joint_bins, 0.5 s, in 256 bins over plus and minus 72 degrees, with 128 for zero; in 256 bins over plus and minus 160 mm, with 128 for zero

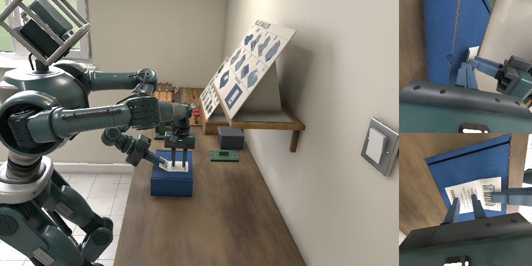R joints 103 12 -113 84 -74 72 -17, 479 -18 888, -1 0 -100, -99 11 1, 28. L joints 94 4 -122 125 -156 98 37, 413 -10 889, 87 -7 -49, 49 -7 87, 0. Torso joints 349. Base. Camera 360 -1093 1487, 16 90 -40, 99 -15 7

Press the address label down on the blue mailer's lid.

126 127 127 127 126 126 128 65 128 129 129 128 129 126 127 33 128 128 128 128
